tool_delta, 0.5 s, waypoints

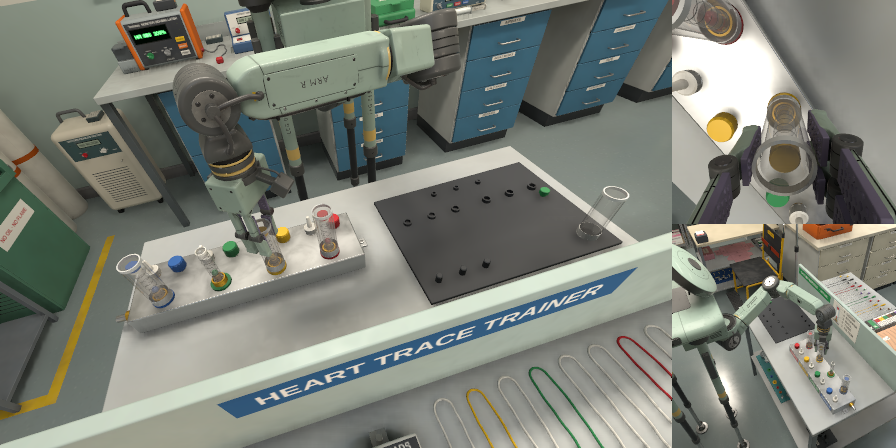R -172 383 360, 0 100 0, -33 0 -95, 36. Base. Camera 521, -8 71 70, 99 11 0

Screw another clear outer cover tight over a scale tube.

R500501500500500514492 B500500500
